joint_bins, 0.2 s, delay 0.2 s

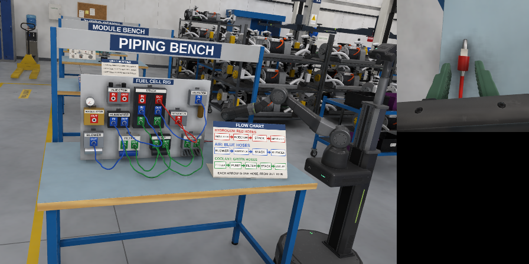R joints 40 71 40 -18 84 134, 485 -523 29, -39 -7 -92, -18 98 0, 33. Torso joints 490. Base. Camera 1574 1527 753, -35 -89 -30, -94 34 11

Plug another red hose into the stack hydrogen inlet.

128 128 130 128 126 129 78 128 128 128 128
